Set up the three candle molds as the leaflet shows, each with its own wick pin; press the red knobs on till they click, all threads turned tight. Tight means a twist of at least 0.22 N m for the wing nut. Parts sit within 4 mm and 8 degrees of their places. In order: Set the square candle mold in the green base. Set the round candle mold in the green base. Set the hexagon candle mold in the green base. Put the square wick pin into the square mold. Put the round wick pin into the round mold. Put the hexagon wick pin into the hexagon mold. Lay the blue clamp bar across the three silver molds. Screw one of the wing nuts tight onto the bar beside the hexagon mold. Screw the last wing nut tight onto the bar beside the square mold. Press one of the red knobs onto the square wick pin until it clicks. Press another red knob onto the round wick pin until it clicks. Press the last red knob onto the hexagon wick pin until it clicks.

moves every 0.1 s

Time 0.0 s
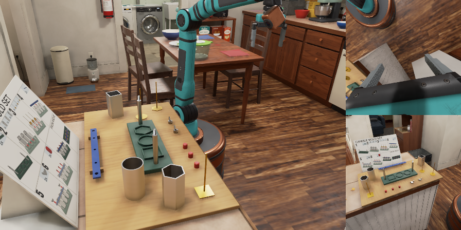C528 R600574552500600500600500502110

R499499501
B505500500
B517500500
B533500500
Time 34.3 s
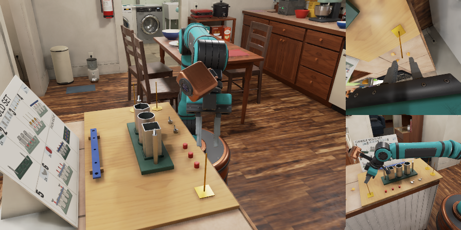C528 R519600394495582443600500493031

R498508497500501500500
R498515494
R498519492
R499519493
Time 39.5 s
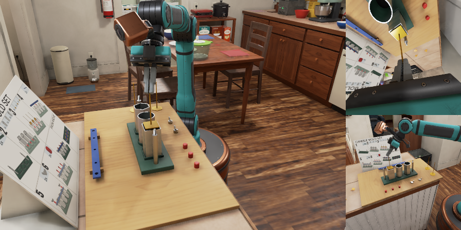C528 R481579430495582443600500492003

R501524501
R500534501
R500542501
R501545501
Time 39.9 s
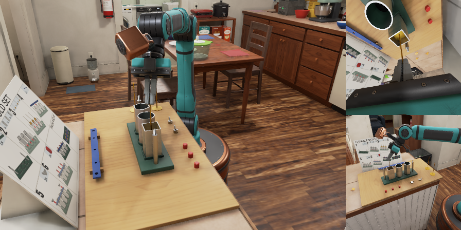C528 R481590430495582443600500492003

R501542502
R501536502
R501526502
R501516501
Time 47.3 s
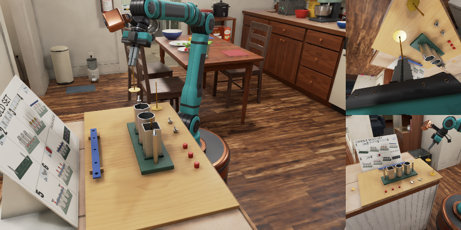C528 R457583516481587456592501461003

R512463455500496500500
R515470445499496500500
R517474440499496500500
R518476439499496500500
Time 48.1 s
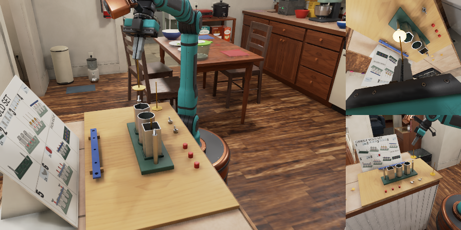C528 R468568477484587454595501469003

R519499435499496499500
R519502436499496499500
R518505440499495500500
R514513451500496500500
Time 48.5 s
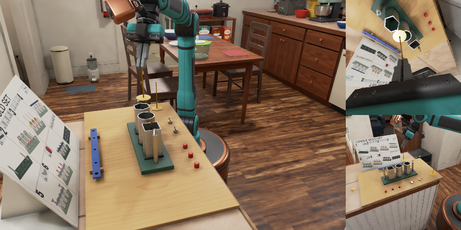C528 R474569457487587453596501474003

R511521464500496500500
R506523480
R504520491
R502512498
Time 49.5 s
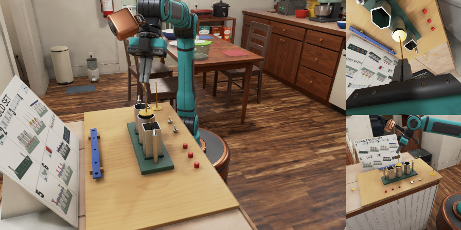C528 R476578449488587453597500476003

R500503501
R500505501
R500510501
R500517501
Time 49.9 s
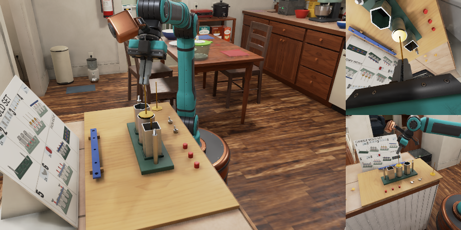C528 R476580449488587453597500476003

R500527501
R501535501
R501541501
R501543501
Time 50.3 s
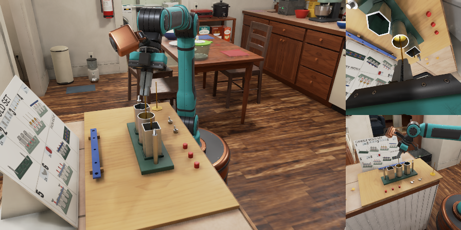C528 R476590449488587453597500476003

R501540501
R501535501
R501525502
R501515502
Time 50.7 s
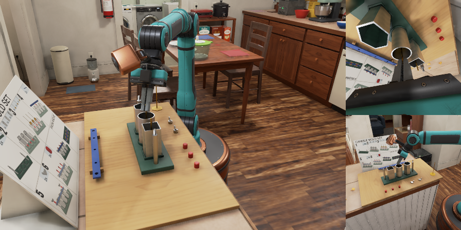C528 R476603449488587453597500476003

hold
R500501501
hold
hold
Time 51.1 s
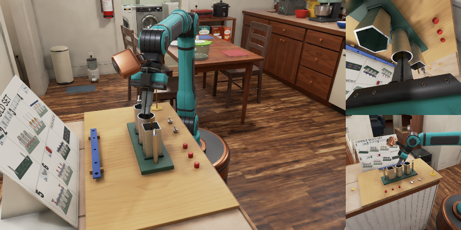C528 R476605449488587453597500476003

R501499501500500500515
hold
hold
hold
R500496501
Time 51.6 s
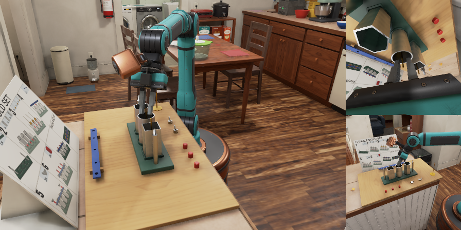C528 R476605449488587453597500476018

R500492501
R501486505
R501480512
R502479526500501500504
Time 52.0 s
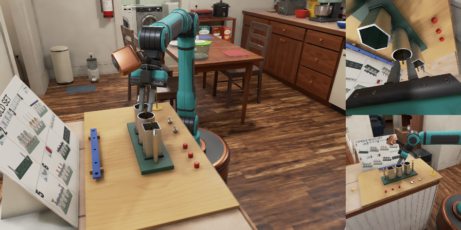C528 R476602450488588453597500476018

R503484543500502500500
R505492558500503500504
R506497568500503500500
R506500572500503500500
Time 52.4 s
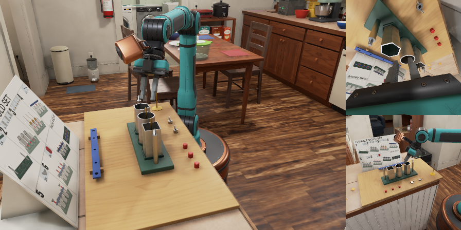C528 R477598466487587453597500474025

R505501574501504500500
R505502574501504500503
R506502574501504500500
R506502574501504500500
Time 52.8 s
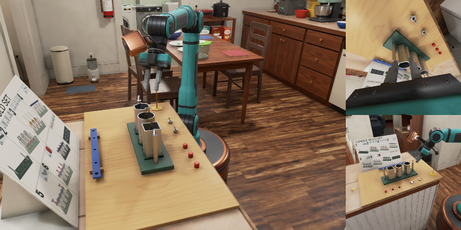C528 R478599489485587454595500470028

R506502574501504500500
R506502573
R505502572501503500500
R504501563501503500500
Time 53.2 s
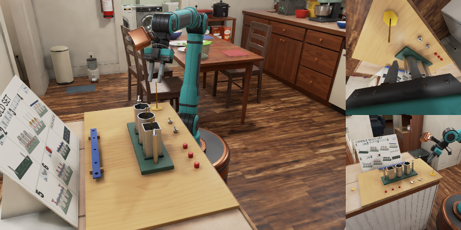C528 R480600513484588455594500466028

R504501549
R502500531
R501500516501501500500
hold
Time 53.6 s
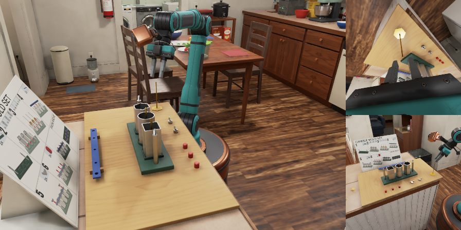C528 R481600526483588455593500464028

hold
hold
R500503499
R499506498500500499500
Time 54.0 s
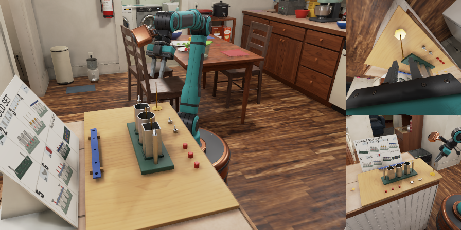C528 R481600526483588456593500464028

R499512496
R498515495
R498517495
R498517495
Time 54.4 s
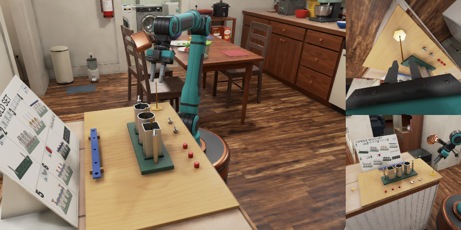C528 R480605524483588456593500464028

R498514496
R499511498
R499506499
hold
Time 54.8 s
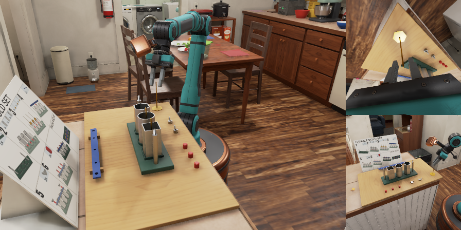C528 R480609523483588456593500464028

hold
R500499501500500500472
hold
hold
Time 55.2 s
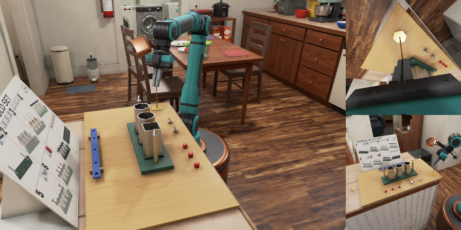C528 R480609523483588456593500464003

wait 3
R500496501
R500490500
R499478498
R499465493500499500500
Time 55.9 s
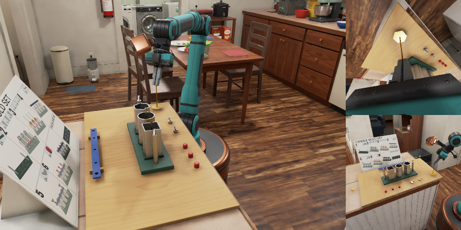C528 R480607523483588456593500464003

R497455482500497500500
R495450471500496500500
R492450459500496500500
R491452452500496500500
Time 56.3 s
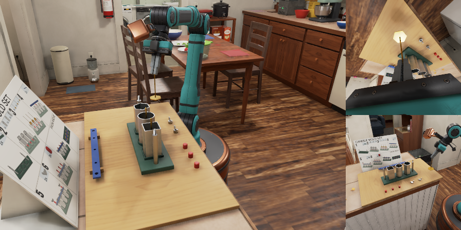C528 R478592515485589456594500467003

R490453449499496500500
R490454447499496500500
R489457445499496500500
R489462442499496500500
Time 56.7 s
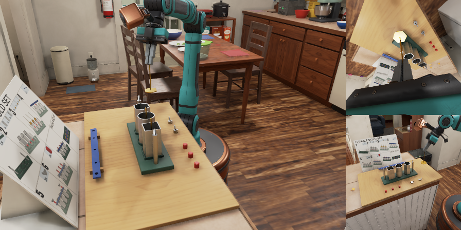C528 R475577498487589455596500471003

R489468439499496500500
R489474438499496499500
R490482440499495499500
R491492447500495500500
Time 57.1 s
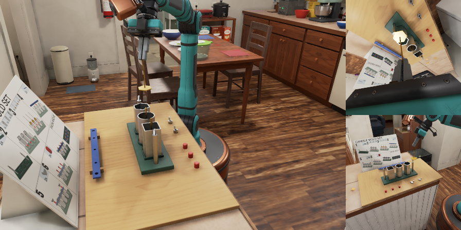C528 R472568478490589455597499476003

R493510461500496500500
R496525476499497500500
R499530490499498500500
R501525498499498500500
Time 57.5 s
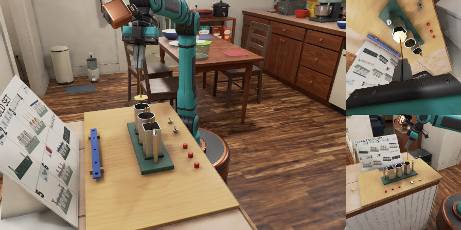C528 R470574467492588454598499480003

R501515501
hold
hold
hold
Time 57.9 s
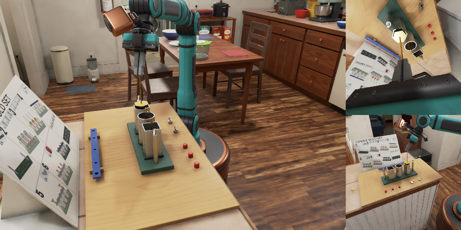C528 R470578467492588454598499481003

hold
R501500501
R501501501
R501503501
R501505502
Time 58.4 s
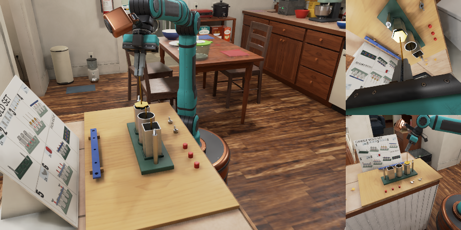C528 R470579467492588454598499481003

R501511502
R500517502
R500527501
R500535501
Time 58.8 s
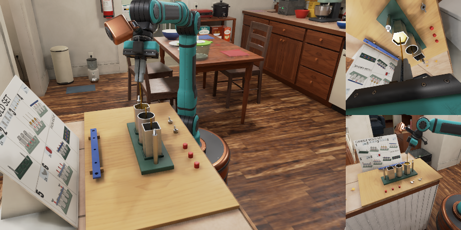C528 R470585467492588454598499481003

R501541501
R501543501
R501540502
R501535502
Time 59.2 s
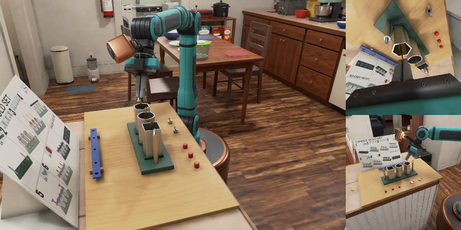C528 R470599467492588454598499481003

R501525502
R501515501
hold
hold
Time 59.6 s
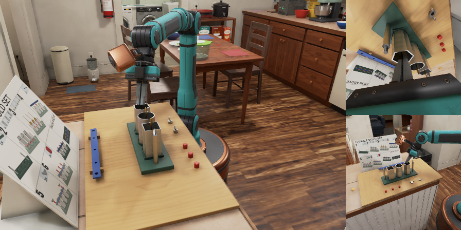C528 R470605467492588454598499481003

hold
R500500501500500500515
hold
hold
hold
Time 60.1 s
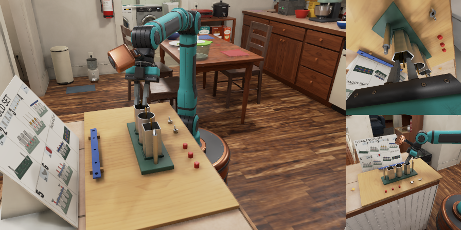C528 R470605467492588454598499481018

R501498502
R501494501
R501488501
R501477501500499500500
R500468500500498500504
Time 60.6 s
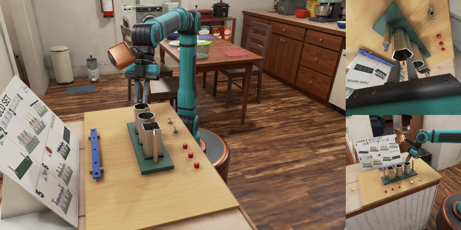C528 R470602467492588454598499481018

R495468495499495501500
R489477488498492501509
R479497478498489501500
R472516471498487500509
